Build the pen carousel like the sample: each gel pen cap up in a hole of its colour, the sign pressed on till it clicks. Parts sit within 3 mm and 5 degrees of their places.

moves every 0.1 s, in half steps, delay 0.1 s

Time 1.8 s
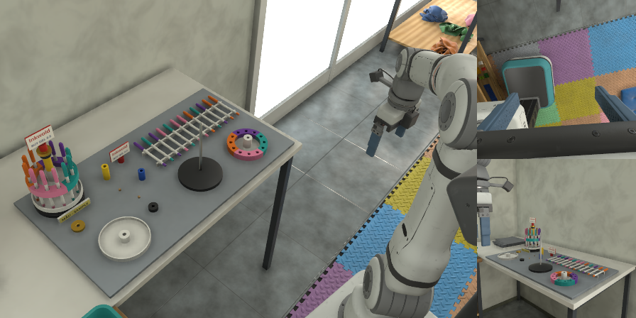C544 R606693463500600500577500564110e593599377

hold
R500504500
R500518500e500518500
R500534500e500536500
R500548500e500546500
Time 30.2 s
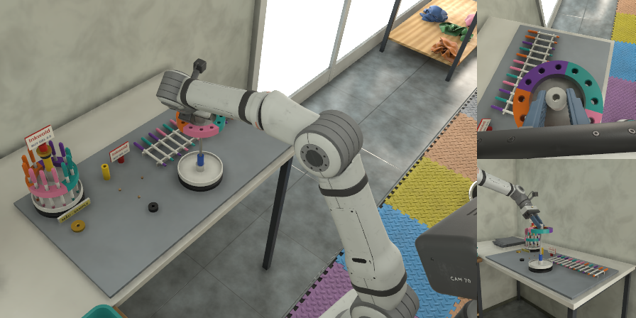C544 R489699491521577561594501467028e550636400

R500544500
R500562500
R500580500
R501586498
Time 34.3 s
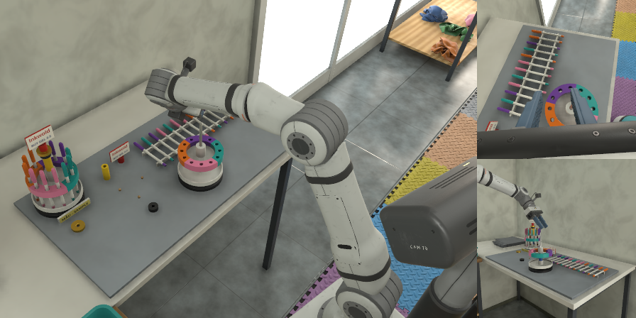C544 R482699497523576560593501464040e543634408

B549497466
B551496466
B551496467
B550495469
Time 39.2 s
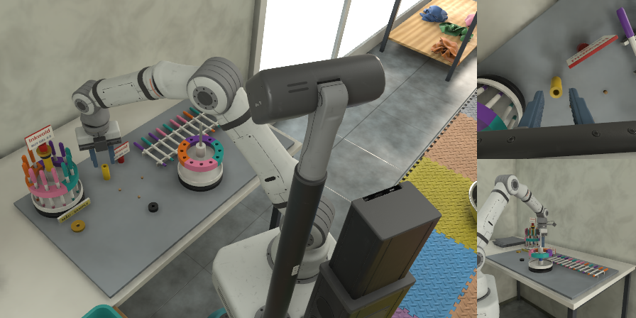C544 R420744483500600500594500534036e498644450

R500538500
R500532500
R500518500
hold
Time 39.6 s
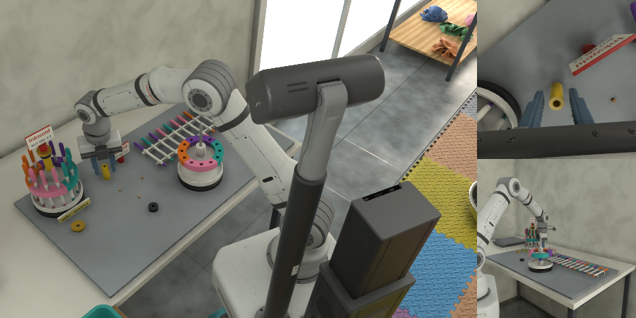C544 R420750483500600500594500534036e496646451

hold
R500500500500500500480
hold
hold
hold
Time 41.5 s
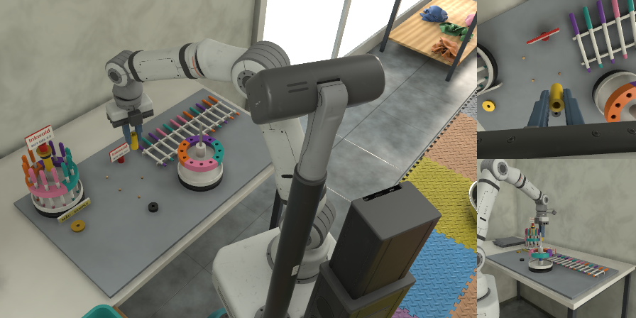C544 R445718486500600501584500554019e521629443

R587432507501482498500
R588434508501482498500
R590436509501484498500
R592438509500484500500
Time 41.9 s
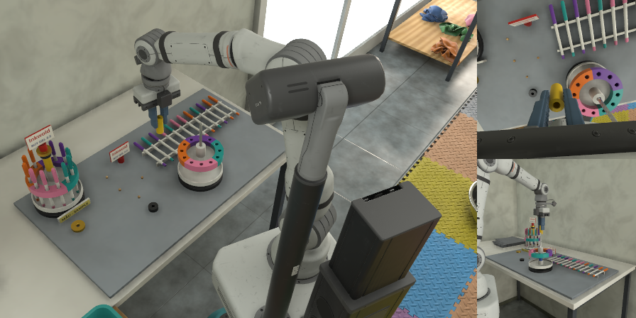C544 R466702488500600500576500565019e541622435

R595442508500482500500
R595452508501482498500
R580480509501482498500
R559508506499486497500
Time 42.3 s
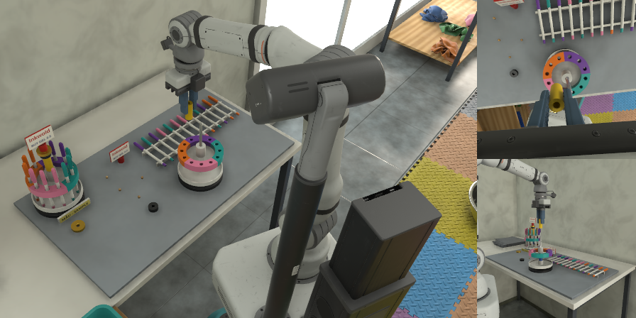C544 R483693490499600501568500573019e552621429

R532520505499492497500
R510516501
R500508500
hold
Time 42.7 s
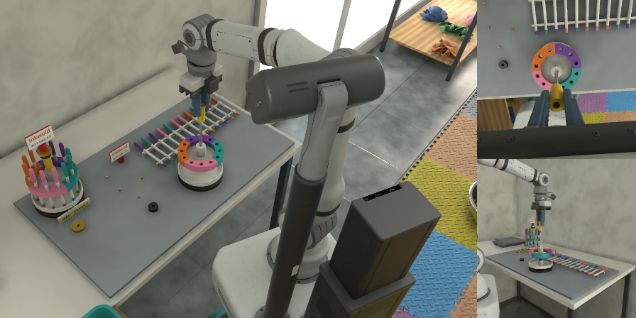C544 R489696490501600500564500577019e555620426

hold
R500506500
R499512502
R499520502
R500528500
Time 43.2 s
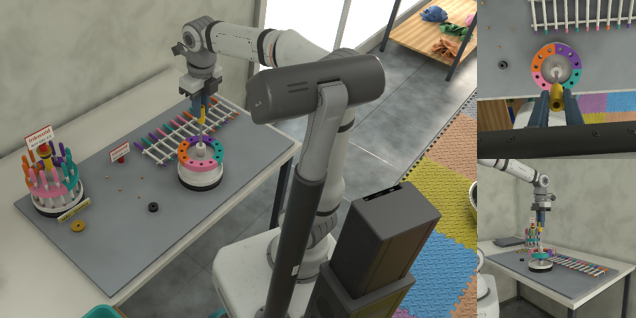C544 R489697490500600500564500577019e555620426

R501546498
R500562500501500503500
R500574500
R500574500
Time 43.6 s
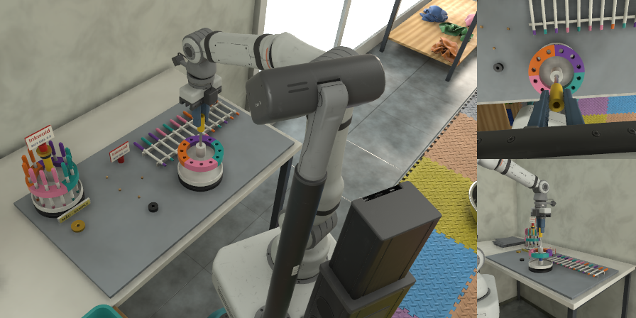C544 R489706490500600500564500577019e553620428

R500558500
R500538500
R501516498
hold
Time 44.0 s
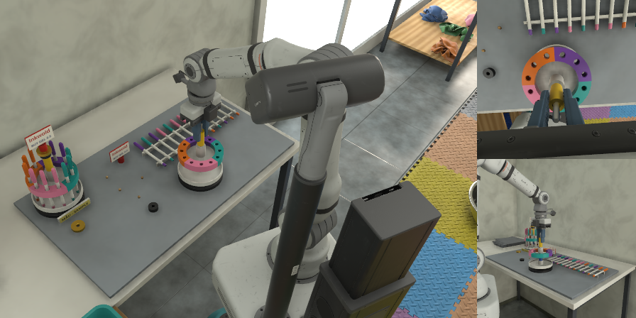C544 R489719490499600500564500577019e550621431

R500500500
hold
R500500500500500500513
hold
hold
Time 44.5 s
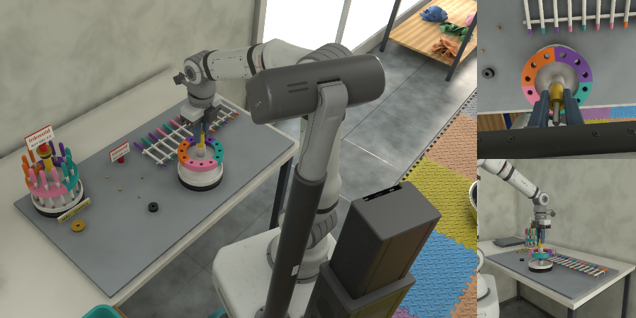C544 R489719490500600500564500577024e550621431

hold
hold
hold
R500474500
R500448500
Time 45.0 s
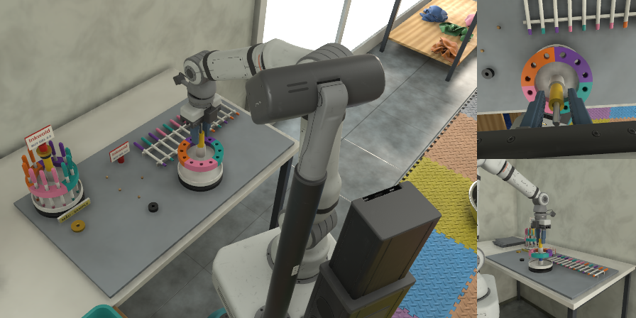C544 R489719490499600500564500577032e550621431

R500430500
R496432501500500500512
R476446502
R452468504
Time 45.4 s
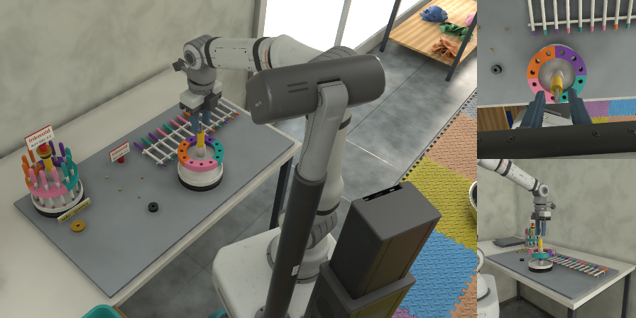C544 R488705490499600501564500577032e553620428

R428506500
R414542491
R414564478
R422572468
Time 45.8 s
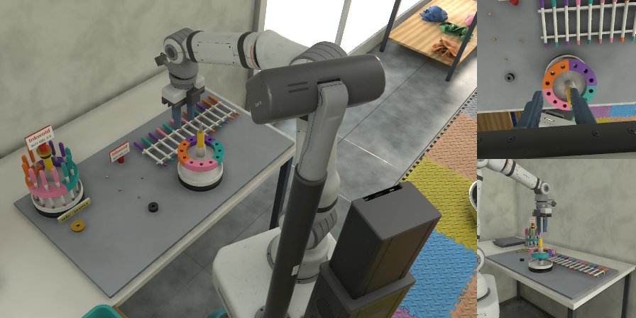C544 R473708489500600500564500577044e542622435

R435578456500500500500
R447582447
R459582437
R472580431
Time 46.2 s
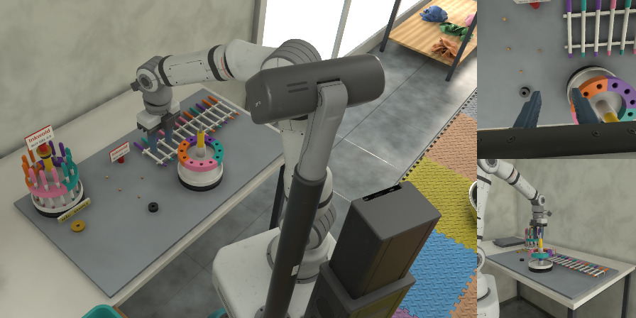C544 R461723481501600501564499577044e534624438

R482576424
R491572423
R501564424
R506552434
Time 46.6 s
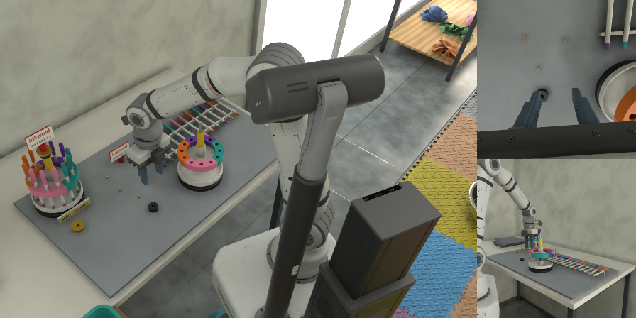C544 R457739466500600501564499577044e527626436

R507532456
R505514479
R503504492
R501500498
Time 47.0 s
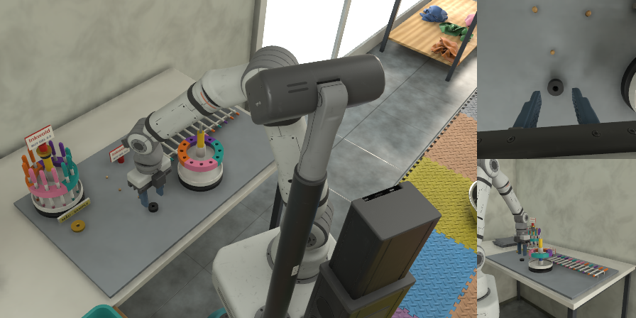C544 R458747456500600501564500577044e525626434

hold
hold
R500520500
R500540500
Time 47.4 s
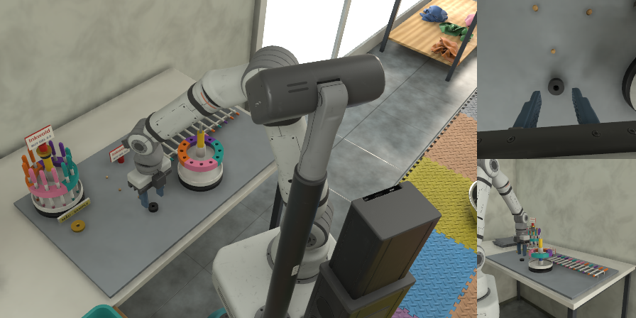C544 R458747456500600500564500577044e525626434

R500546500
R500536500
R500520500
R500508500
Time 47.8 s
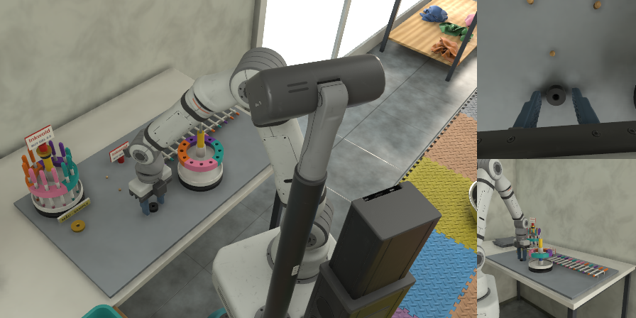C544 R458756456500600500564500577044e520628436

hold
R500500500500498500479
hold
hold
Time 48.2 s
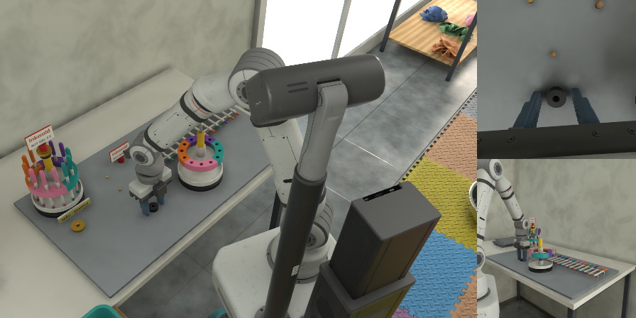C544 R458756456500600500563500577040e519629436

hold
hold
hold
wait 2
R502474501
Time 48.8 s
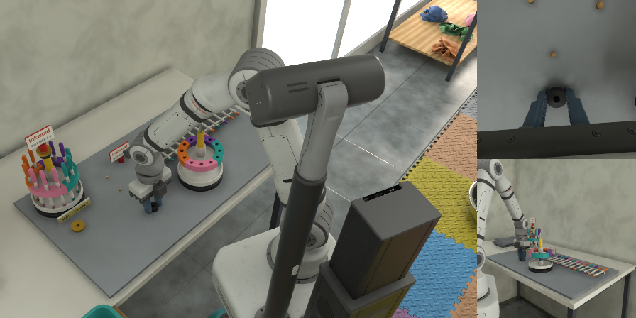C544 R458756456500600500563500577027e519629436

R504446506
R516420516
R526412528
R535410538
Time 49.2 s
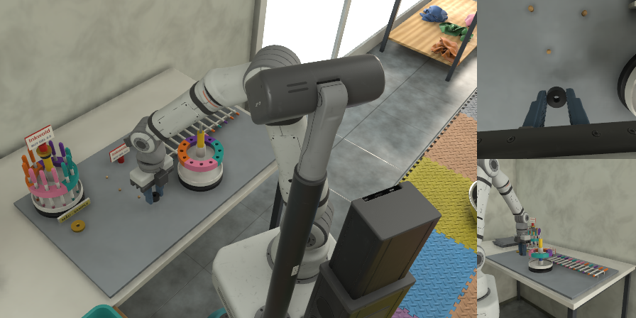C544 R461742459500600500563500577027e530625434

R540412542
R541414546
R543416547
R546418550
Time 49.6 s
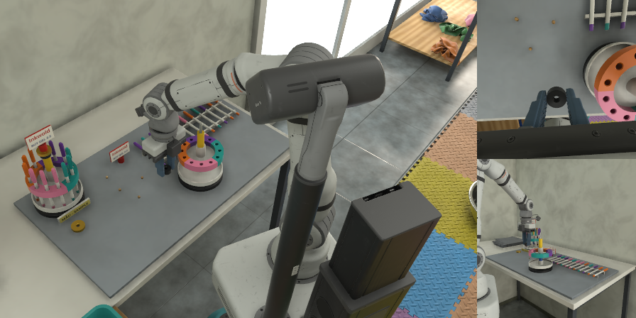C544 R468726467499600500563500577027e541622431

R546420550
R547422553
R549424553
R552428557
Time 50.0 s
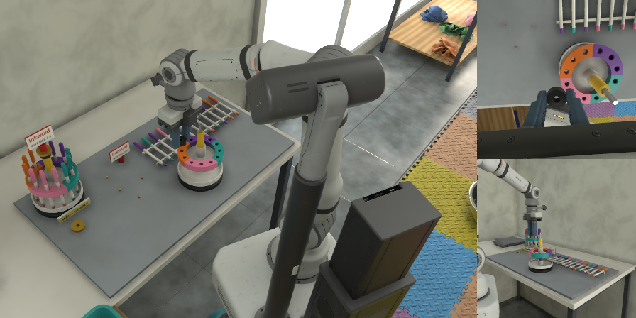C544 R479707479500600500563500577027e552620427

R552438557
R543470547
R532504535
R517518519
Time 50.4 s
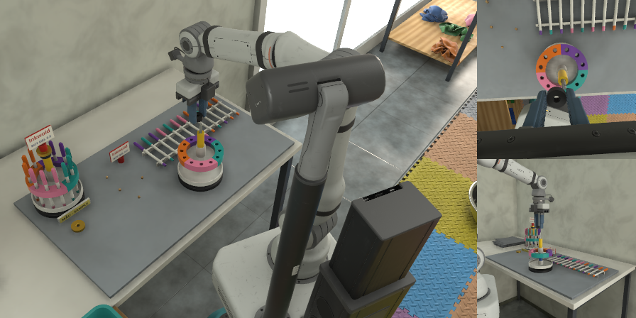C544 R488700489500600500563500577027e555620426

R506514506
R500508500
hold
hold
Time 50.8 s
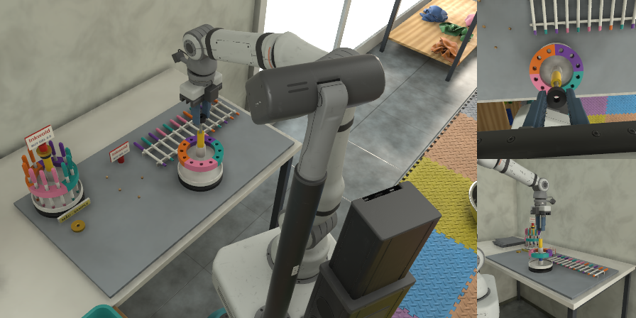C544 R489702490500600500563500577027e554620427

hold
R500506500
R500512500500502500500
R500518500
R500522500
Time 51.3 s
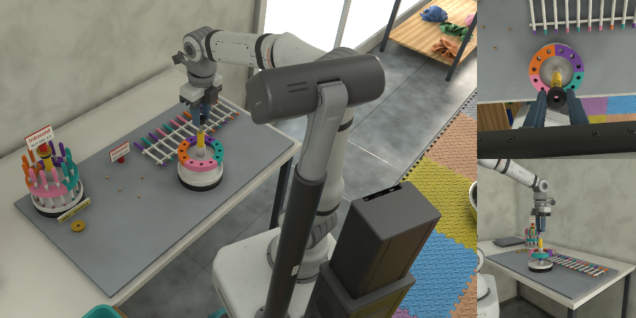C544 R489704490500600500564500577027e554620427

R500530500
R500538500
R500534500
R500526500
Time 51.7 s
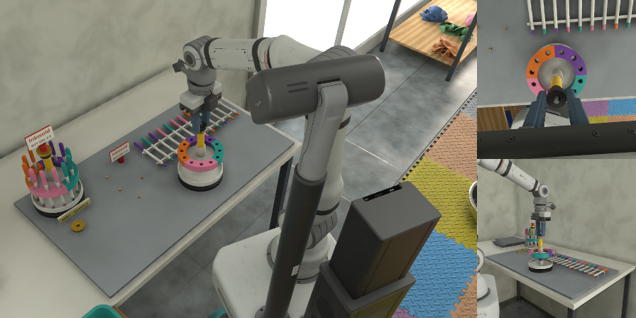C544 R489711490500600500564500577027e552621429

R500512500
hold
R500500500
hold
R500500500500500500513
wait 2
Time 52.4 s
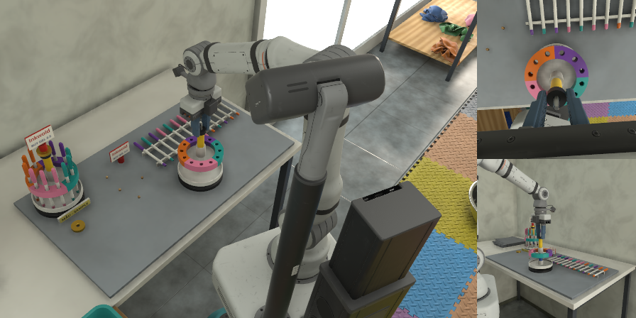C544 R489713490500600500564500577027e552621429

hold
hold
hold
R500474500
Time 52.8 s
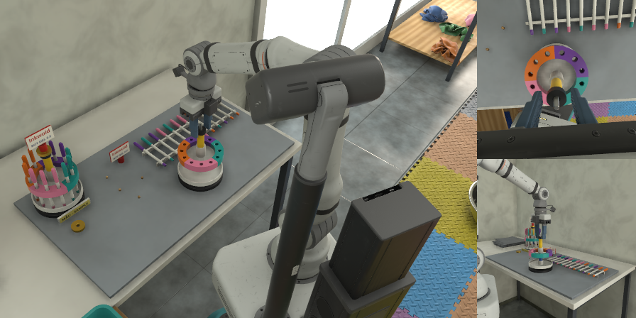C544 R489713490500600500564500577040e552621429

R498446499500500500511
R490428492
R477432486501500503500
R448460467
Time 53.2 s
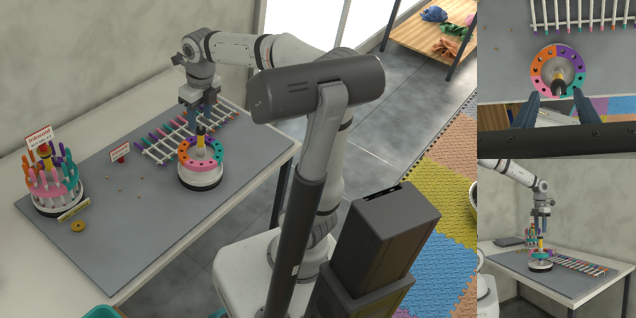C544 R487702489500600501564500577051e554620427

R422494449503500503500
R408524442503500503500
R410538443502500505500
R414546444502500505500
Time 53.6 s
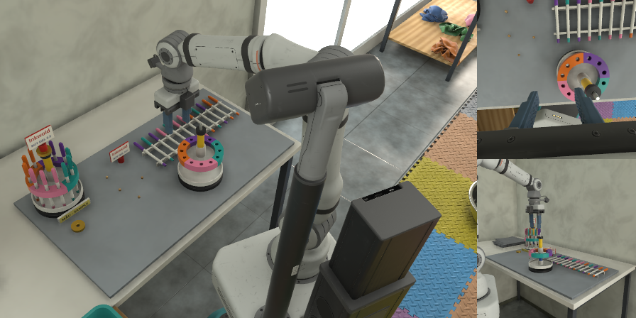C544 R472701479498600503564499577051e551621428

R414552444502500505500
R416556445502500505500
R417558445502500505500
R417558447502500505500
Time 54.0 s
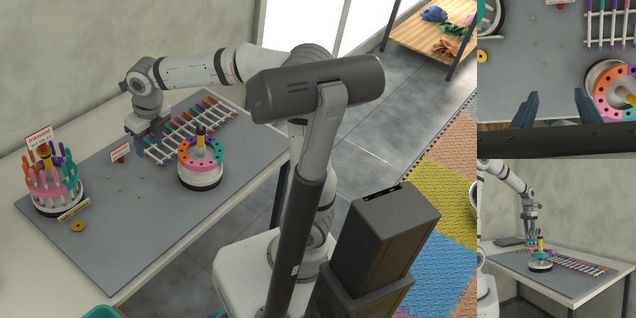C544 R454712467495600505564499577051e541622431

R417560447502500505500
R419562448502498505500
R419564448502498505500
R421564449502500505500
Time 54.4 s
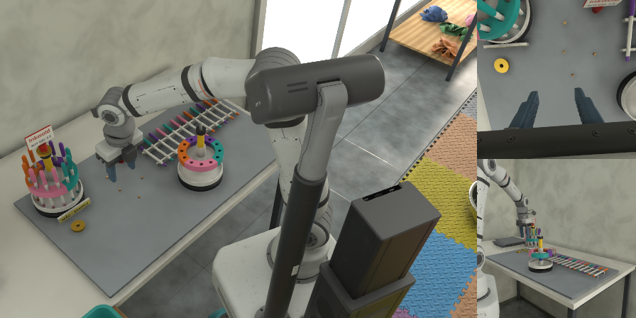C544 R435726455492599507564500577051e523627432

R421564449502500505500
R421564449502500505500
R422564451502500505500
R429560456502500505500
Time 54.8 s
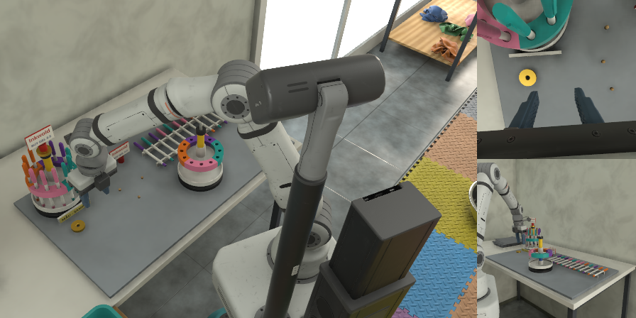C544 R421738445489599509564500577051e510632430

R441550462502500505500
R461532473
R481516487501500503500
R493504495
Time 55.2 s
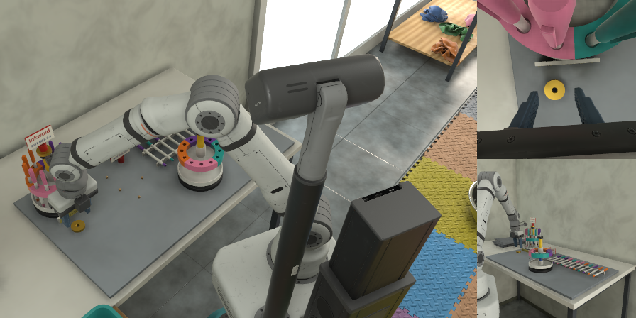C544 R410747438487599511564500577051e498640427

hold
hold
hold
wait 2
R502518501
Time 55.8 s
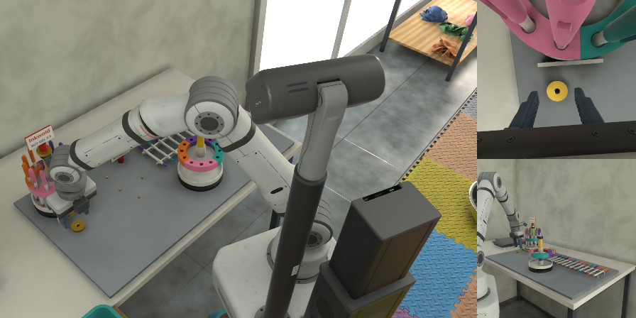C544 R410748438486598511564500577051e498640427

R502536501
R500542500
R498532499
R500520500
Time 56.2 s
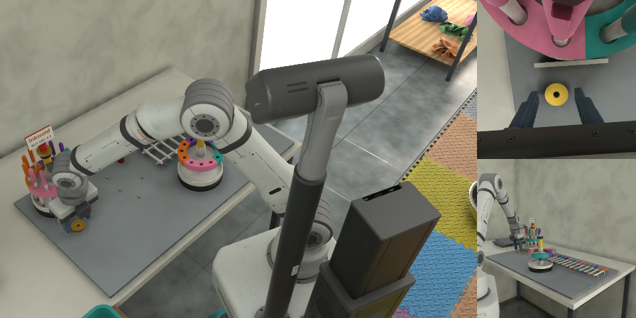C544 R410753438487598511564500577051e495642427

hold
hold
R500498500500500500479
hold
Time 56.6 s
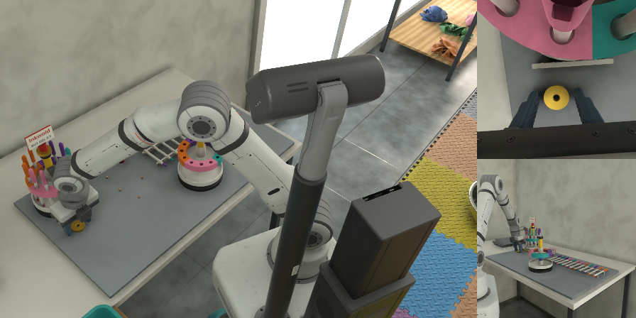C544 R410756438486598511564500577051e494643428

hold
hold
hold
hold
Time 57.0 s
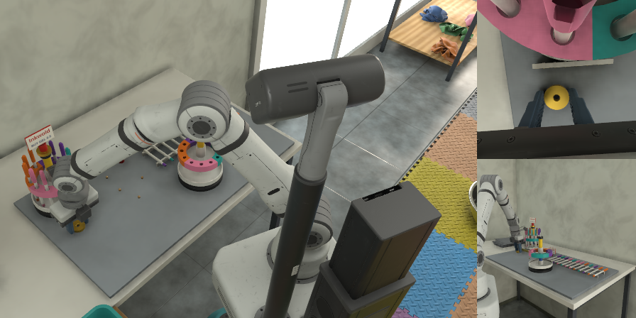C544 R410756438486598511564500577035e494643428

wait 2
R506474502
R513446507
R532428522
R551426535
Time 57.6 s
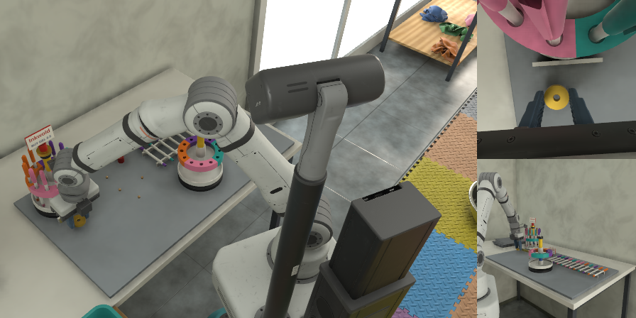C544 R413747440486598511564500577034e500639428

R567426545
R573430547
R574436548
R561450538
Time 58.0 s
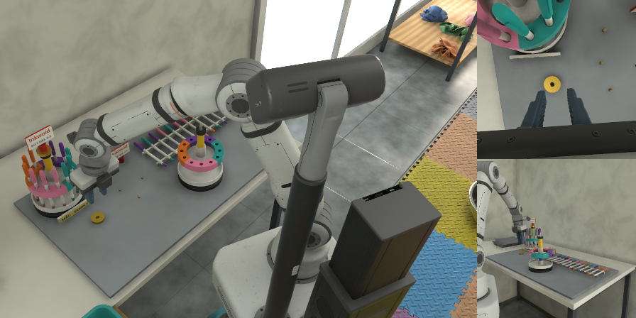C544 R425734448486598511564501577030e513631430

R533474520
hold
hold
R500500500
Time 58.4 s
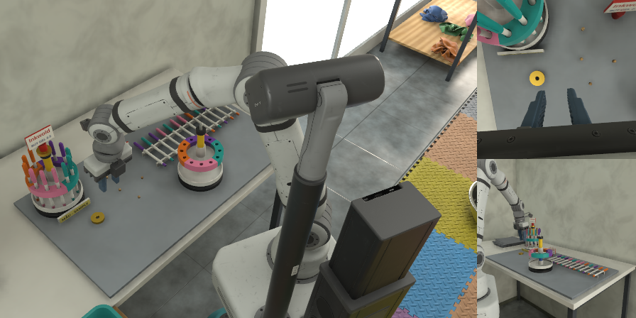C544 R431729452486598511564500577030e521627431

R500500500500500500521
R493514495497500497500
R483534488494500494500
R471556479491500488500
R463568474490500486500
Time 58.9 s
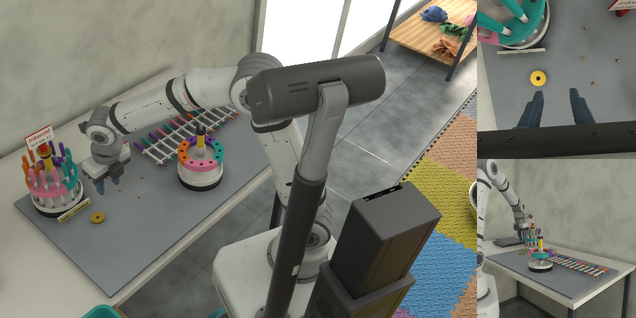C544 R429734450490599508564500577046e514631432

R464568475489500488500
R470558477491500490500
R482536485494500494500
R490516492495500496500
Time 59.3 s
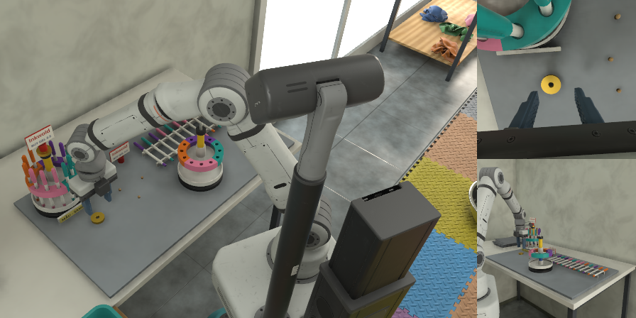C544 R423746446498600502564500577051e503637433

hold
R500500500
hold
hold
R500518500
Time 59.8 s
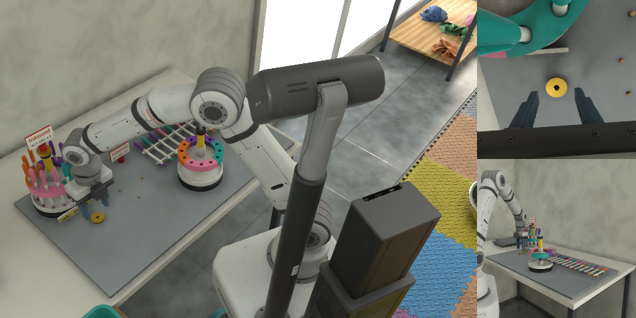C544 R422748445499600500564500577051e500639433

R500536500501500498500
R500542500
R500534500
R500518500
